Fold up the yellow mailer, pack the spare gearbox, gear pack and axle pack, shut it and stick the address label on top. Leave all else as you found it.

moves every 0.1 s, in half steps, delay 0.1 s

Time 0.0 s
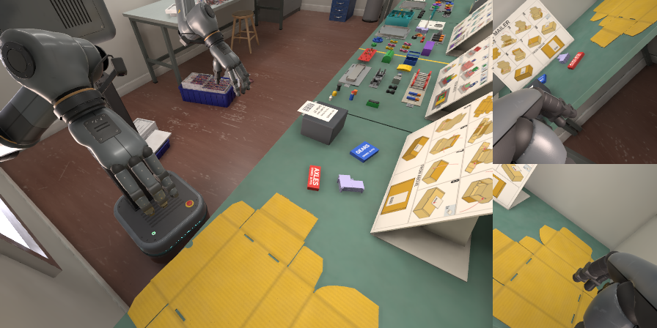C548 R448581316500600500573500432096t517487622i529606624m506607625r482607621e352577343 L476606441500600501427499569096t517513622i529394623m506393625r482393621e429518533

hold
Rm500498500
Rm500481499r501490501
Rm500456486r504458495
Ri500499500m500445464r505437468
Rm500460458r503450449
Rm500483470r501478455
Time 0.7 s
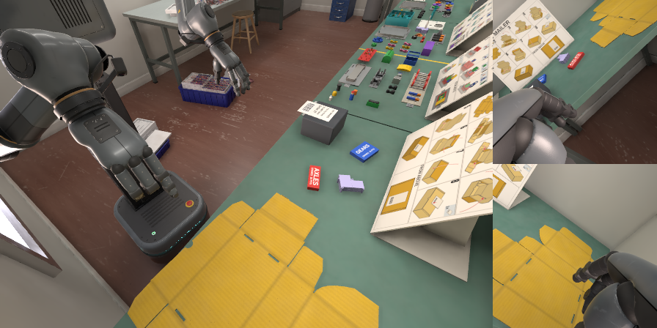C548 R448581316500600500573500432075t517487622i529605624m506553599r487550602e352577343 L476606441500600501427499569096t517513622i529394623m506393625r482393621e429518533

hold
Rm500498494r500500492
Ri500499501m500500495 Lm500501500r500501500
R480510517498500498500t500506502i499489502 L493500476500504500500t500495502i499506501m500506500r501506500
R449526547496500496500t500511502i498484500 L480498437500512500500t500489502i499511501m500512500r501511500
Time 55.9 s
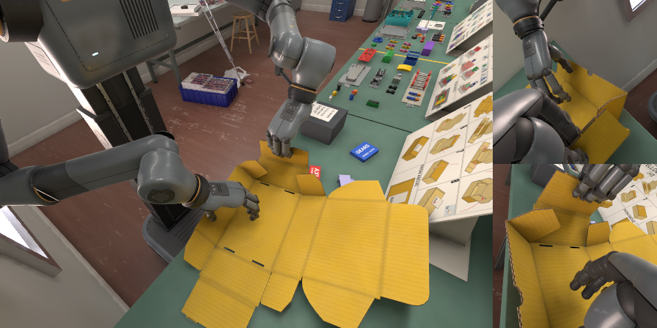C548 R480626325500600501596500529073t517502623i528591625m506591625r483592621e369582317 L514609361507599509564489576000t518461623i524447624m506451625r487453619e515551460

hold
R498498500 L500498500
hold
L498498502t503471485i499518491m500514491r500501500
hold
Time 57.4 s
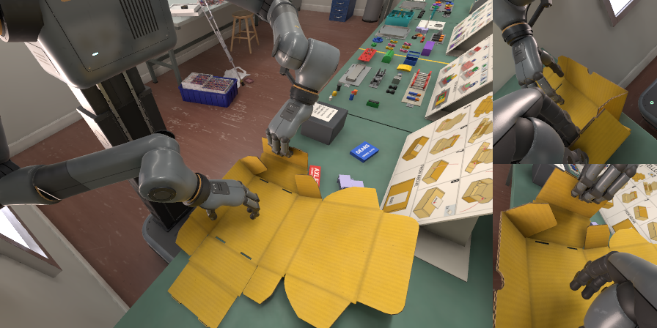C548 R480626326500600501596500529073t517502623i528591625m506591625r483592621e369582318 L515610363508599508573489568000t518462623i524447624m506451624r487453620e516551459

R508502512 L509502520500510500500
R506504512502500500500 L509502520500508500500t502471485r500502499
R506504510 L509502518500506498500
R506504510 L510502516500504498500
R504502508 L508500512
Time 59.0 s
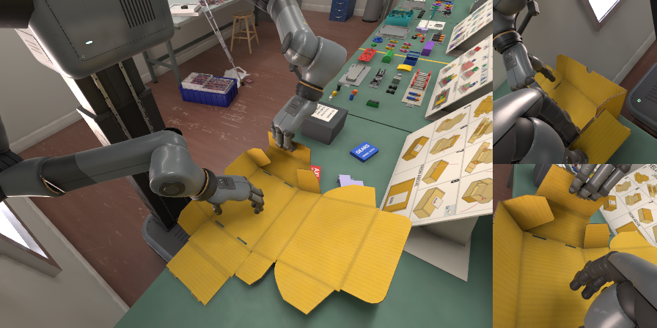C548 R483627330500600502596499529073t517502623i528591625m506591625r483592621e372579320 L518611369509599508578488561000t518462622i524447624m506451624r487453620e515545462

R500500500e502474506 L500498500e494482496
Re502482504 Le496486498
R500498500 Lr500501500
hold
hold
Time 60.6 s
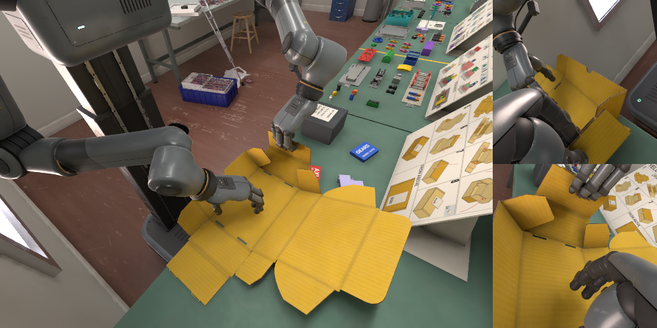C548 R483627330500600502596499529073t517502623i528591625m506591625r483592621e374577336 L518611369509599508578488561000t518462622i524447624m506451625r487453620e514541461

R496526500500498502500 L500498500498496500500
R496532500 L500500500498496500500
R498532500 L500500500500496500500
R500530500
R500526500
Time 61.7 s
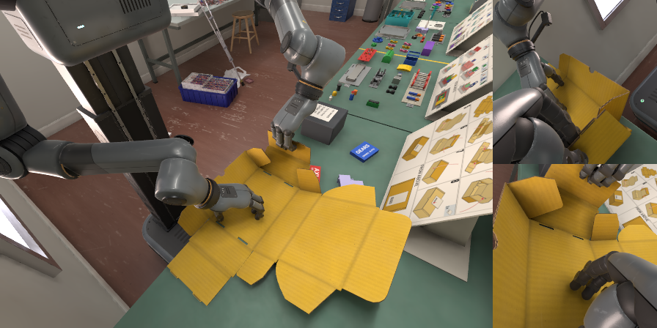C548 R483635330500600501595500530073t517501624i528591625m506590624r483592621e375578336 L518611369508599507576489564000t517462622i524447624m506450625r487453620e514541462

Rm500504502 L498478498t500501500i500499500m500499500r500499500
L498472498t500501500i500499500m500499500r500498500
Rt501503500m500505502 L500472498t500501500i500498500m500498500r500497500
Rt501500500m500504501 L500472496t500501499i500498499m500498499r500497500
Rt500504500i500497500m500501500 L500476494500498500500t500505500i501495500m500493500r499493500
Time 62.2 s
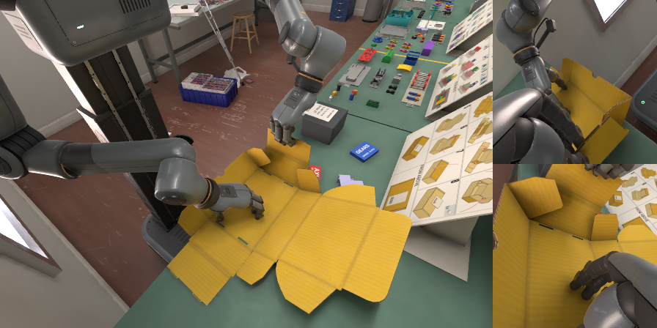C548 R483635330500600501595499530073t517501624i528591625m506590624r483592621e375578336 L517605369508599507576489564002t517465623i524444624m506448625r487450620e515539463

Rt500506500i500496500m500499500 L492480494498488500500t500511500i501489500m500488499r499487500
L484488494496478500500t500515501i501484501m500484500r499484501
Rt500505501i500499500m500500501 L480500495496472500500t500518501i502482501m500482500r498483501
Rt500504501i500501500m500501501 L478508495494466502500i501486500m500484500r498482500
L476514495492464502500t500506500m500490500r499489500
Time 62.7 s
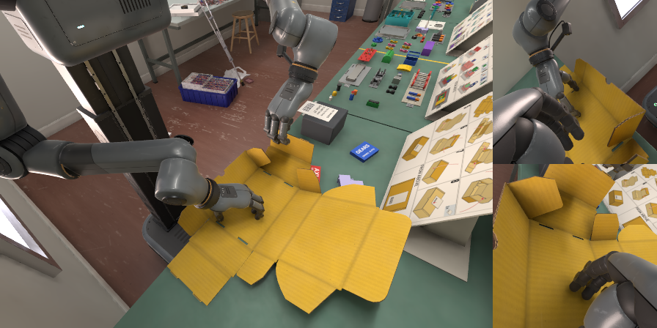C548 R483635330500600502595499530072t516501623i527589625m506590624r483592621e375578336 L514601368508599506566490574034t517480623i526428625m506430624r486433621e513538467

Rt500503500 L476514495492464500500i500497500r499493500
Rt500502500 L474514495494464500500
Ri500501500 L474514495494466500500
Rm500501501 L476514495492466500500
L478514495492464500500
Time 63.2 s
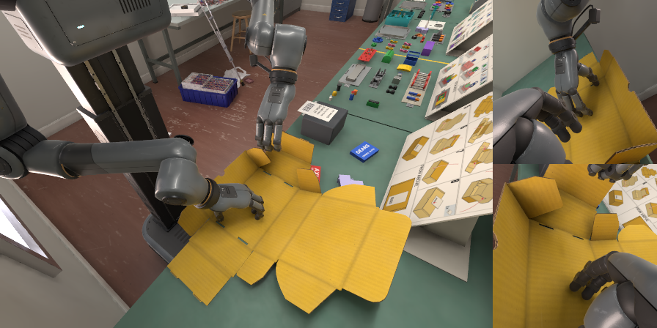C548 R483635330500600502595500530072t516501624i527589625m506590624r483592621e375578336 L506605367506600501534497594049t517486623i527420625m506420624r484420621e503544476

Rt500501500i500501500 L476516495494464500500
L476516495494464500500
L476514495494464500500
L476514495492464500500
L476514495492464500500
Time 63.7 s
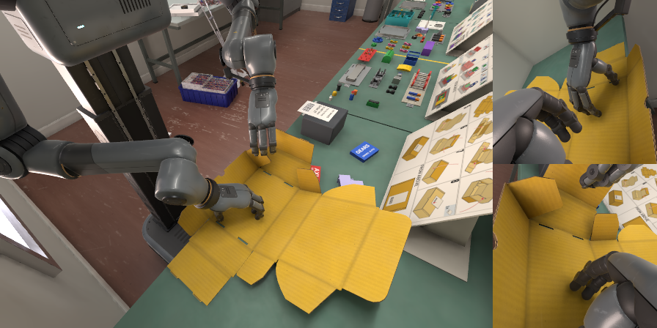C548 R483635330500600502595499530073t516501623i528590625m506590624r483592621e375578336 L499608366506600497503502600049t517486623i527420625m506420624r484420621e490554480

L476514495494464498500
L476516495494464498500
L476516497494464500500
L476516497494466500500
L476516495494466500500
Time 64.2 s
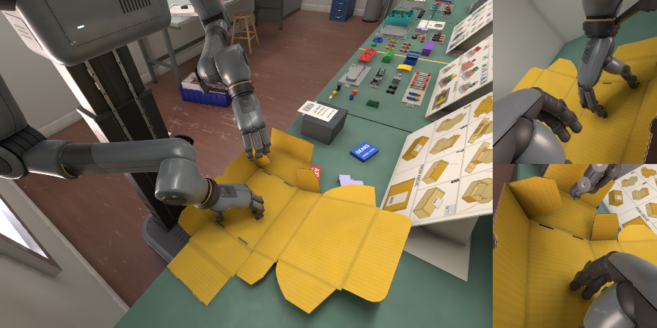C548 R483635330500600502595499530073t516501623i528590625m506590624r483592621e375578336 L492612366508599493468509594049t517486623i527420625m506420624r484420621e465565479

L476514495494464500500
L476514495494464498500
L476516495494464498500
L476518495494466500500
L476530495494466500500
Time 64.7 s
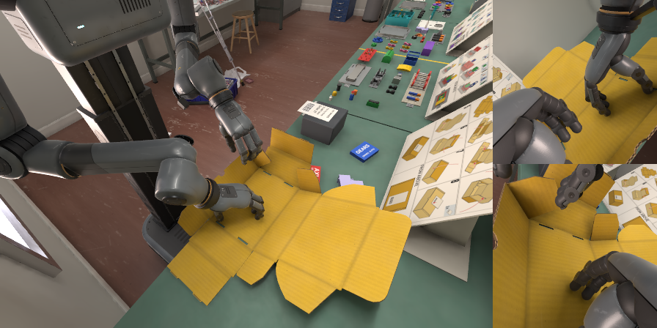C548 R483635330500600502595499530073t516501623i528590625m506590624r483592621e375578336 L484616365512599490436515575049t517486623i527420625m506420624r484420621e434569472

L482542494494470500500
L496548488496482500500e493506480
L516548482500494500500e534518485
L535522475508498508500e545526471
L541494467514500516500e557532458
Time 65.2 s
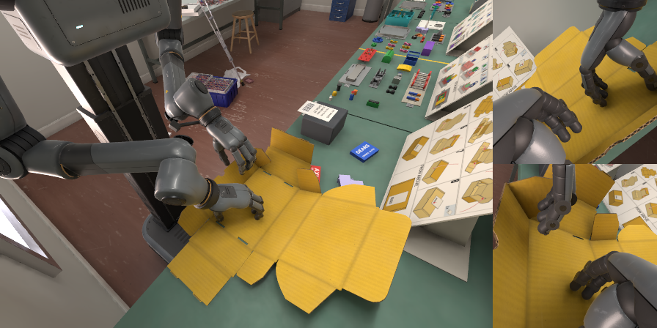C548 R483635330500600501595499530073t516501623i528590625m506590624r483592621e375577336 L482626362514598489423518562049t517486623i527420625m506420624r484420621e429570466

L537494465517502522500e573534454
L531512471519502525500t500499500e577528456
L520530483514500516500e563516472
L512544492508500508500e536506487
L506550496t500497500e516502492
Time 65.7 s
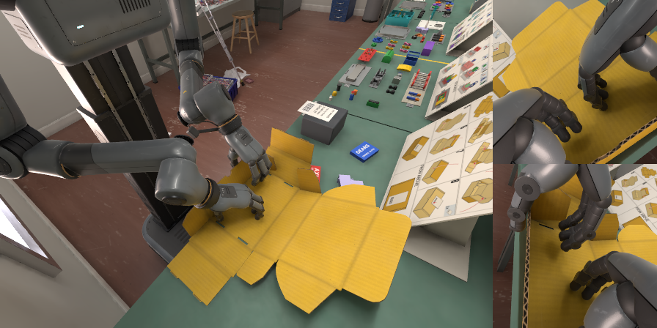C548 R483635330500600502595499530073t516501623i528590625m506590624r483592621e375577336 L489629356496600503422496563051t517488623i527420625m506420624r484420621e447577456

R494514498 L504544498
R492478494 L502528498
R490436492e486498500 Lt500497500
R490408488500502500500i500501500m500501500 Li500496501m500497501
R480410485500504498500
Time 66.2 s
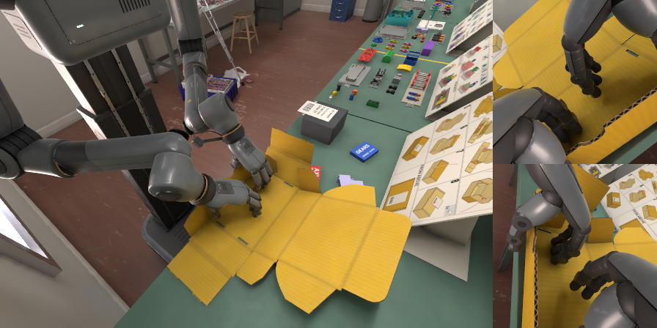C548 R481628330500600502595500530072t516502624i528590625m506591625r483592621e373577336 L490635355497600502422496563048t517487623i526423624m506422624r484420621e449577455

R455432475502508492500 Li500495501m500496501
R429460466502514488500 L498524502t500498501i501494501
R413480462502516484500e399470541 Lm500495502
R409494463504518482500 Li501493501
R409500461504520484500 Li501493501m500495502
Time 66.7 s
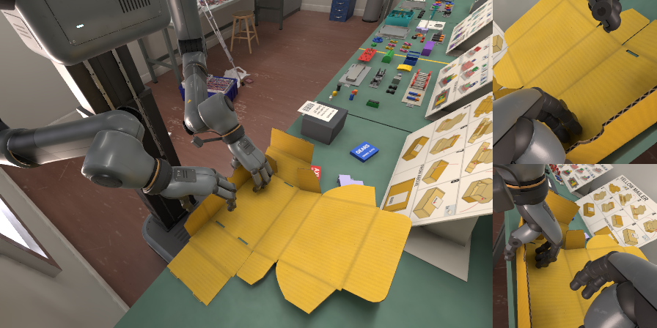C548 R466612323509600502597491521073t516502624i528591625m506592625r483592621e355572340 L490635355497600502422497563047t517486624i526423624m506422624r484420621e449577455

R417500464502518486500 Li501492501m500495502
R451502477500510490500 Lm500494502
R486504490
Li501492501
Li501491501
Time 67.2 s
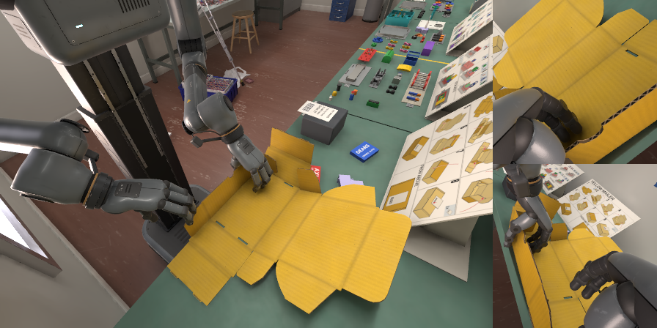C548 R449611317521598501597479509073t516502624i528591625m506592625r483592621e337562349 L490635355497600502422497563047t517485624i526422625m506421624r484420621e449577455

Lt501500499
Li501490500m500493501
R504504494 Li501490500
R506506494 Li501490500m500493502
R506504494 Li501490500
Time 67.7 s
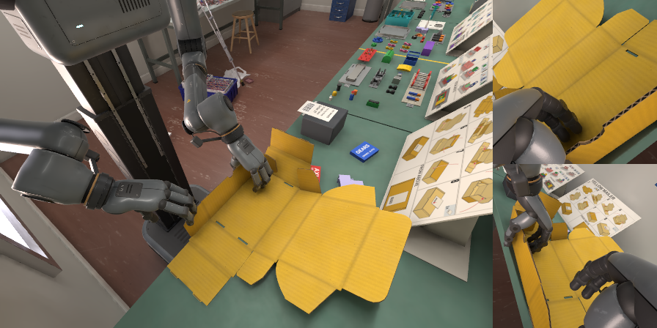C548 R449612316521598501597479509073t516502624i528591625m506592625r483592621e337562348 L490635355497600501422497563048t517486623i526422624m506421624r484420621e448577455

Li501489500
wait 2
Lt500500501i501491501
Rt500498500i500503500m500491498r500497500
Rt501493500i501508500m500473489r502481495 Lm500492503
Rt501488499i501511499m500457467r503458478 Lt500499500
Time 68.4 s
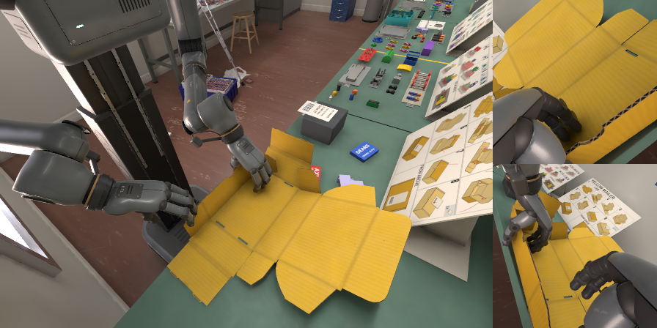C548 R449612316521598501597479509073t516502624i528592625m506590624r483591621e337562348 L490635355497600502422497563051t517487624i527419625m506420624r484420621e448577455

Rt500488499i501510499m500464460r503455455 Li501492500
Rm500482469r502472454 Lm500492502
Li501493500
Rm500498493 Lt500498500
Rm500500495r500500497
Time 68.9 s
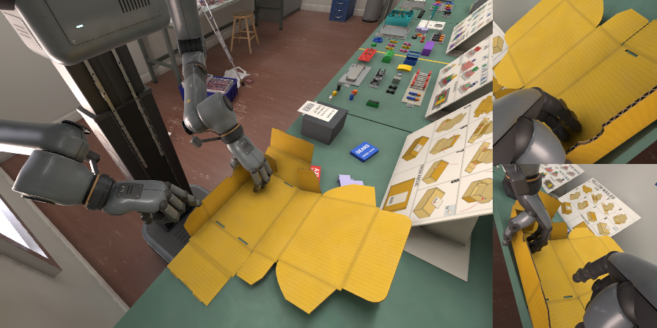C548 R449612316521598501597479509070t517488622i529605624m506544580r487540569e337562348 L490635355498600502422497563050t517487624i527419625m506420624r484420621e448577455

Rm500500496
Re511510518
Re523518541
Re531520551 Li501494501m500491502
Re535520553
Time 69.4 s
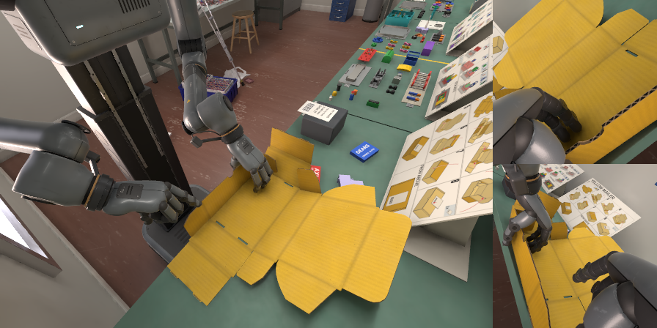C548 R449612316521598502597479509070t517488622i529605624m506544575r487540567e340564352 L490635355498600502422497563050t517487624i527419625m506421624r484420621e448577455

Re537518551
hold
Li501494500
hold
hold
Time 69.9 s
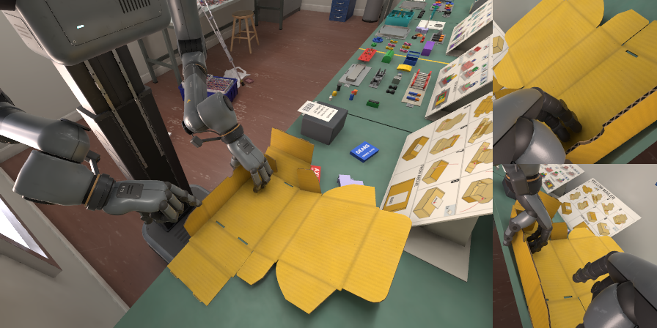C548 R449612316521598502597479509070t517488622i529605624m506544575r487540567e346567362 L490635355498600501422497563050t517486624i527420625m506420625r484420621e448577455

R506502496 Lm500491502
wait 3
Li500495500
hold
hold
Lt501499499
hold
hold
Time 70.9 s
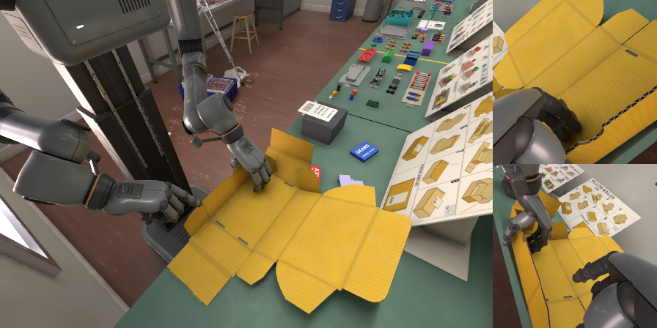C548 R449612316521598502597479509070t517488622i529605624m506544575r487540567e346567362 L490635355498600502422497563049t517486623i527420625m506420624r484420621e448577455

Lt500499500m500490502
hold
Lt500499501i500496500
hold
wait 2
Lt500499500
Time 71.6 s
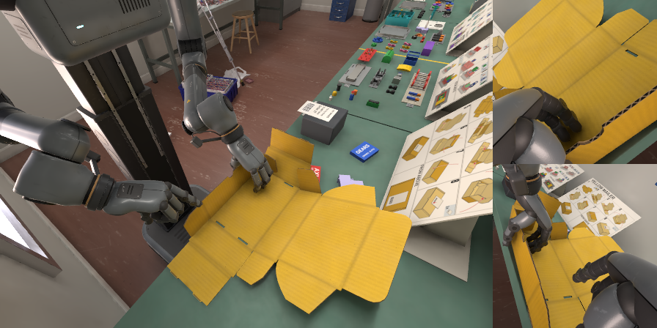C548 R449612316521598502597479509070t517488622i529605624m506544575r487540567e346567362 L490635355498600501422497563050t517486623i527420625m506420624r484420621e448577455

hold
hold
Li500497501
Lm500490503
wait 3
Lm500489502
hold
hold
Li500497500
hold
hold
Lt500500501
hold
hold
Lm500489503
Li500499500m500493502r500501500
Lt501495499i500502500m500499501r500505500
Lt501491499i500505500m500502500
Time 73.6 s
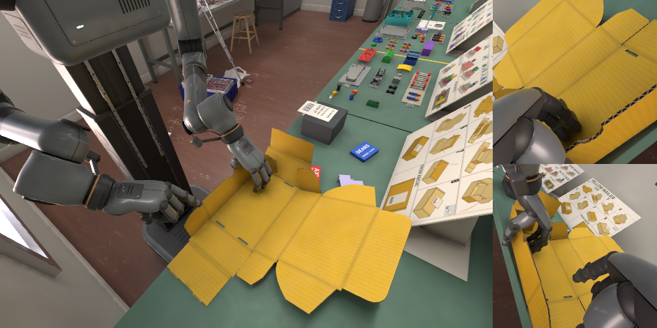C548 R449612316521598502597479509070t517488622i529605624m506544575r487540567e346567362 L490635355498600502422497563049t517487624i527420624m506421624r485422621e448577455

L500524502t501493499i500504500
Lt500497499i500502500
R504508498498500498500t500511501i499495501 Lt500501500m500499500
R506518498494500494500t500516500i499489501 L496520506t500503501i500499501m500498501
R508524500492502492500t500516496i499489500 L496518506t500503501
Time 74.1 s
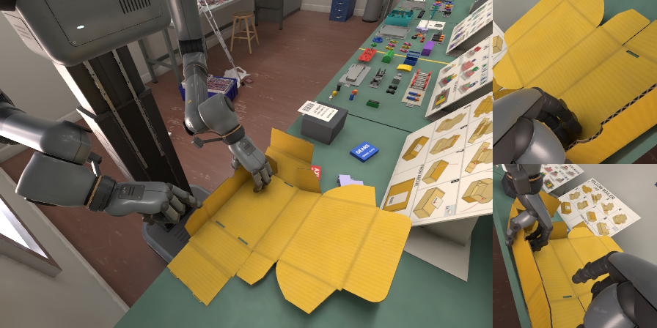C548 R450614316523597500597477509057t517497623i528599625m506544575r487540567e345567363 L490635355497600501422497563045t517483623i526422624m506422624r485425621e449577455

R510524500492502490500t500513489i499488496 Lt500502500
R510526500492502490500t500506493i499488489e501496518 Li500499500
R510526500490502490500t500504493i499494493 Lt500501500m500498500
R510526500490502492500i500496493
R510526500490500492500t500503499i500499501r500500499 L498518504t500501500
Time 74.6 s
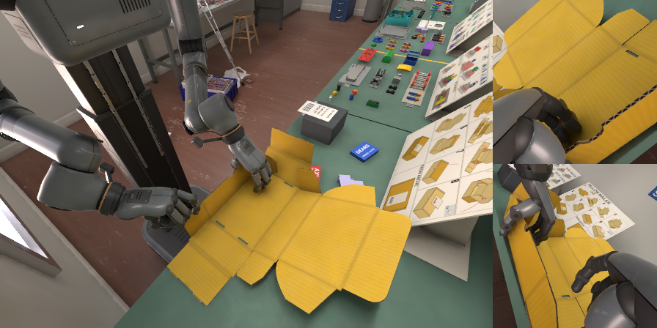C548 R452620316531595492595470510036t517511613i527583616m506544575r487540567e346566366 L490635355497600502422497563048t517486624i526421624m506422624r485425621e449577455

R512526502490500490500t501506499i500494500m500500498r500500497
R514528506490502490500t500500499i500499498m500501500r500500499
R522522513494500494500t500498500m500500501r500500501 Li500499501
R533510519502494498500t500497500m500500501
R538502511508486504500e513518452
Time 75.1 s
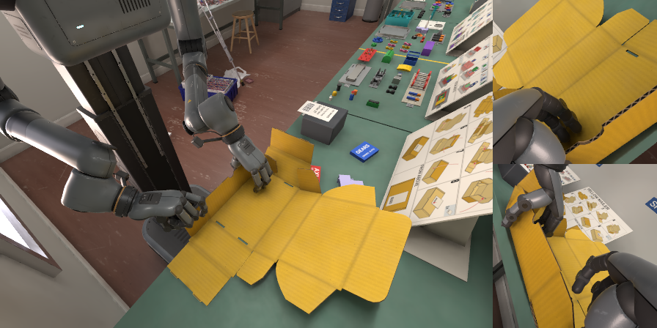C548 R458626319538591486592464513034t517512612i527581613m506544575r487540567e347567366 L490635355497600502422497563050t517488623i527421624m506421624r485425621e449577455

R534500495514478510500e510520412 Lm500499501
R530502485518474512500
R530502483518472512500
R538500489514474512500
R554498496508480508500t499500500
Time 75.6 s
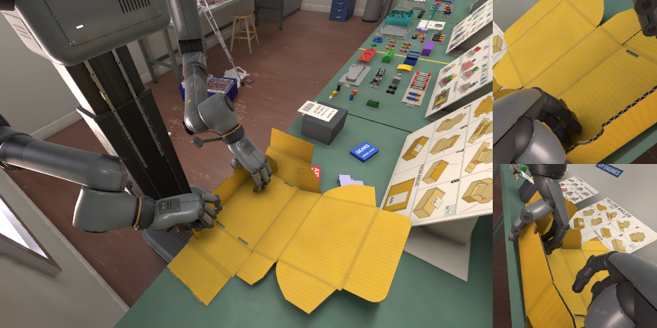C548 R465626318530595505591470528035t518511612i527581613m506544575r487540567e351571346 L490635355497600502422497563050t517488623i526421624m506422624r485425621e449577455

R562498510506484504500
R561498528504486500500
R549500535506484498500
R529500533514476494500
R513500528518472495500
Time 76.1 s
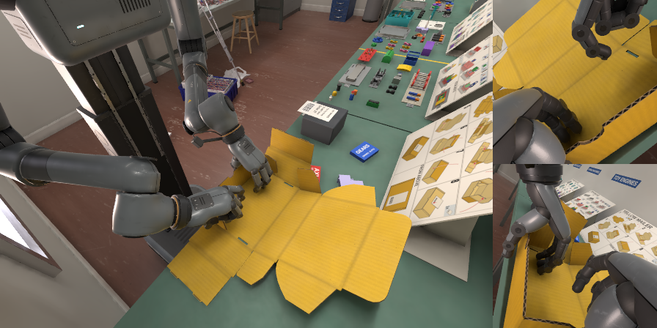C548 R479625324527595516586469541035t517511611i527581613m506544575r487540567e365575335 L490635355497600502422497563050t517488623i526421624m506422624r485425621e449577455

R505500526520472495500e527500475
R501500526520470495500
R501500526520470497500
R497502530518474497500t501501501
R493506542514478498500
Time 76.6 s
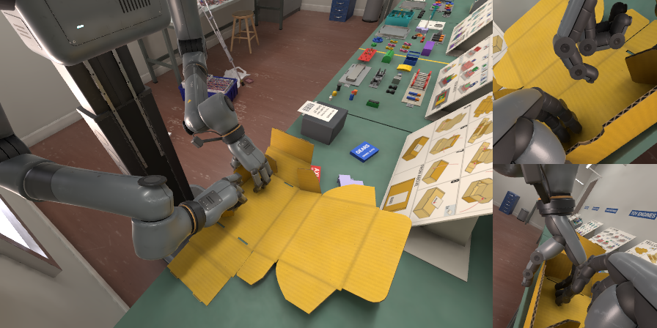C548 R480625333523588540570456556035t516511612i527581613m506544575r487540567e373575327 L490635355497600502422497563050t517488623i526421624m506422624r485425621e449577455

R493506538510484500500t502501500
R498504518
hold
Rt501500500
hold
hold
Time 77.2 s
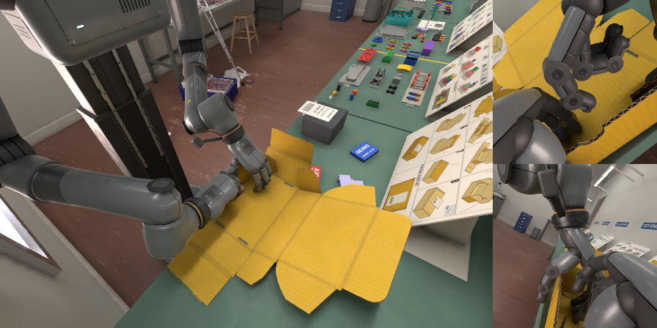C548 R478625339520586547564452560034t518512612i527581613m506544575r487540567e375575326 L490635355497600502422497563050t517488623i526421624m506421624r485425621e449577455

hold
R500500500
hold
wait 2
R509498476496508500500t500499500
R515496454490518502500
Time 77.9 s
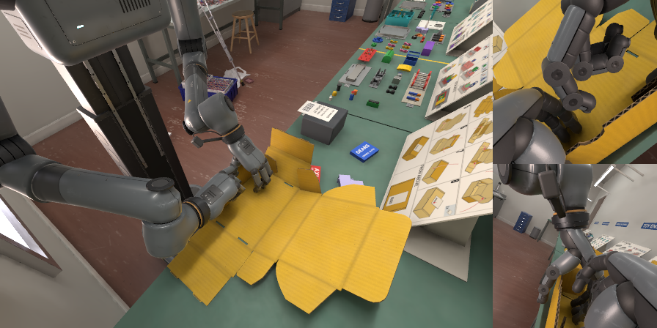C548 R479625338521586546565453559034t518512612i527581613m506544575r487540567e375575326 L490635355497600502422497563050t517488623i526421624m506421624r485425621e449577455

R513498454486524504500
R507500464482528503500
R501502470480532503500
R497504470480532505500
R493504468480532505500t500501500
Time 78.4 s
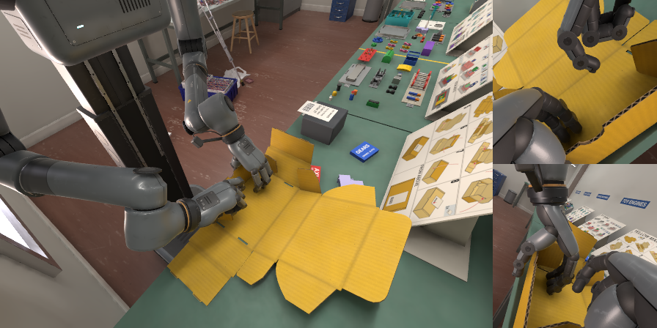C548 R480625327527593524581465546035t518511612i527581613m506544575r487540567e367575330 L490635355497600502422497563050t517488623i526421624m506421624r485425621e449577455

R487502464482528505500
R482492441488514506500
R482480417494498504500e497490462
R488468414496482502500
R498462422496470500500
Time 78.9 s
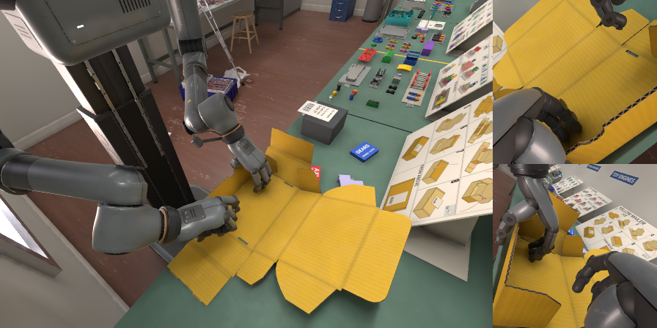C548 R475620309525596512585472544034t518512612i527581613m506544575r487540567e364572325 L490635355497600502422497563050t517488623i526421624m506421624r485425621e449577455

R516480428492468494500
R532510435488474484500
R544536445487482476500
R551552453485486472500
R555560460485490472500
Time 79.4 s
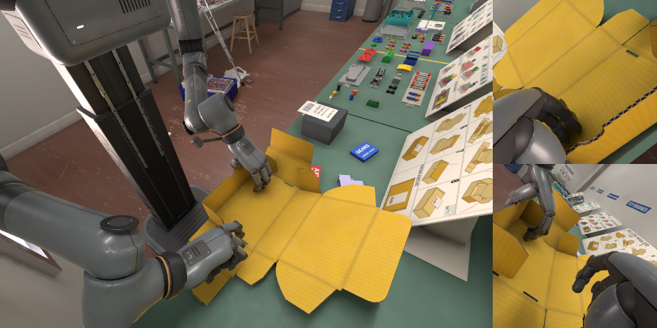C548 R484624293539592508567466565034t518512612i527581613m506544575r487540567e378570314 L490635355497600502422497563050t517488623i526421624m506421624r485425621e449577455

R553560467487492478500
R548550489492496488500
R540534513496500496500
R519502529
R501470536496500502500
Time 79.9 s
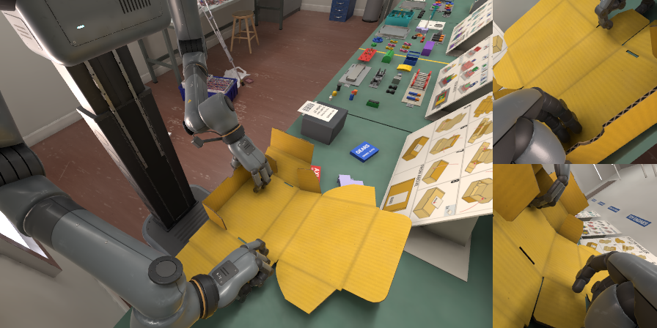C548 R496634292549587505561463570034t518512612i527581613m506544575r487540567e390571314 L490635355497600502422497563050t517488623i526421624m506422624r485425621e449577455

R489456544496500504500
R491454552496500504500
R506462558496500504500
R526476561496500506500
R542494555496500506500
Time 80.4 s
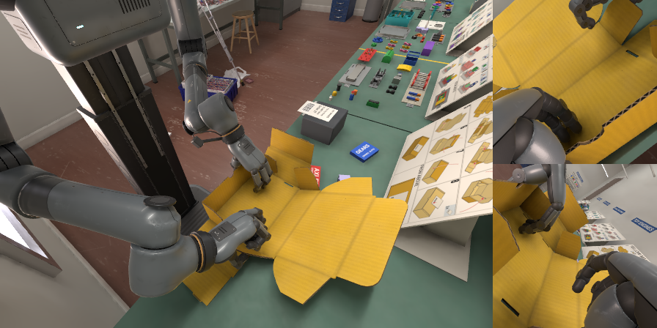C548 R495623305546589500562468571035t517511612i527581613m506544575r487540567e381573318 L490635355497600502422497563050t517488623i526421624m506421624r485425621e449577455

R553510547496500504500t500500499
R557530538
R549538525
R512508504
R472474485e470500501
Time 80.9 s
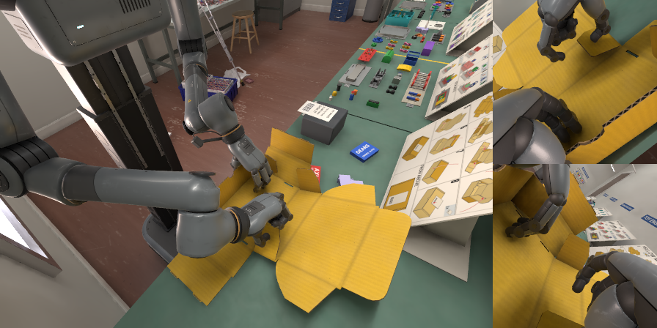C548 R507627315543590498563471572035t517511611i527581613m506544575r487540567e390574321 L490635355497600501422497563050t517488623i526421624m506422624r485425621e449577455

R451470469502500498500t500501501e456498497
R447482457504500498500
R445484446506506500500t500500501
R446480444508512500500
R453484455512520504500
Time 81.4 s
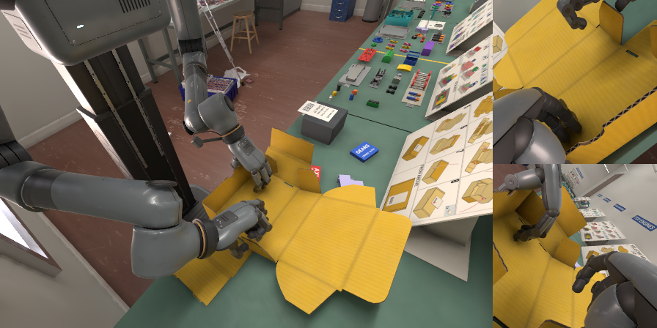C548 R493620305544590500565468569034t517512612i527581613m506544575r487540567e380573320 L490635355497600502422497563050t517488623i526421624m506422624r485425621e449577455

R467492465514528508500
R473496469514530510500
R475494469514532510500
R477494469514532508500
R475496471514530508500
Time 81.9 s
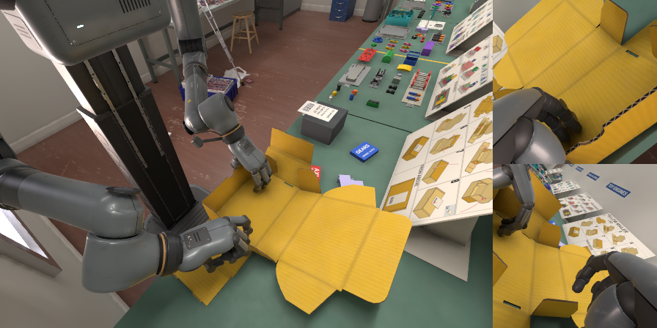C548 R483617296538593500583466545034t517512612i527581613m506544575r487540567e370573323 L490635355497600502422497563050t517488623i526421624m506421624r485425621e449577455

R473500471514530510500
R469504469512532512500
R465510471508532512500e483508536
R457522473504532514500
R447542479498528516500
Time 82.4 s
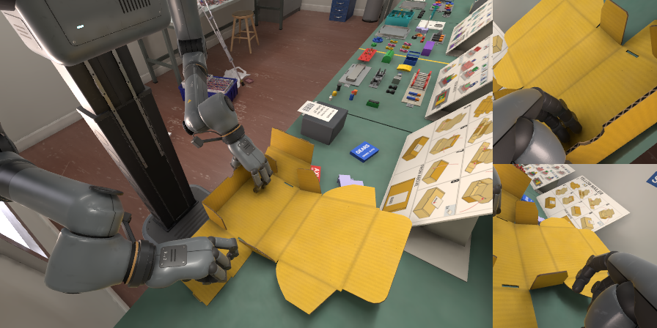C548 R472619288527596499596474511034t517512612i527581613m506544575r487540567e364574332 L490635355497600502422497563050t517488623i526421624m506421624r485425621e449577455

R441558480492524518500
R446566487490518518500
R460564493490514514500
R478556497494508508500
R494546502498502504500
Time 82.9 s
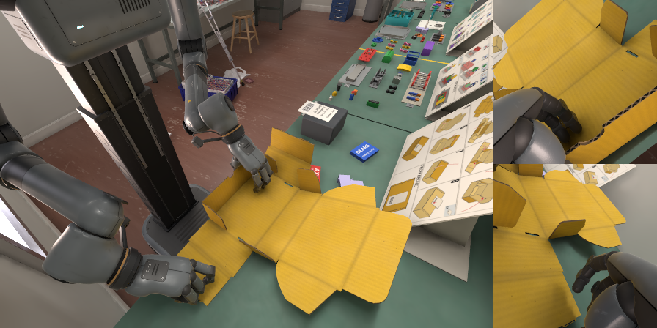C548 R458635285513599489599487497035t517512612i527581613m506544575r487540567e360574340 L490635355497600502422497563050t517488623i526421624m506421624r485425621e449577455

R502526500
R502508498500500502500
R502508498
R502508498500500500500
hold
R504508500
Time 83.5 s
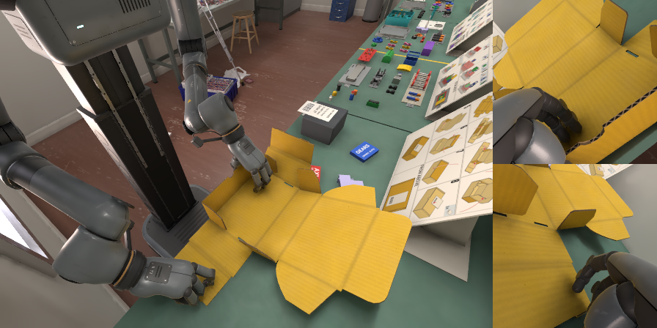C548 R458638285512599488599488497034t517512611i527581613m506544575r487540567e361575341 L490635355497600502422497563050t517488623i527421624m506421624r485425621e449577455

R512506508
R522506517
R521506519
R516506514502500498500t502500501
R508500506508500494500
